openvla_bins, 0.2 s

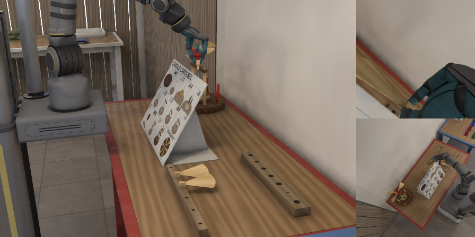R 61 -185 1297, 2 94 34, 98 -8 16, 0, tips 13 31 104, 13 49 105, 5 38 53. Base. Camera 594, -2 -94 -34

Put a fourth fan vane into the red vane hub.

128 128 128 128 128 128 0 128 128 128 128 128 128 128 128 128 142 172 128
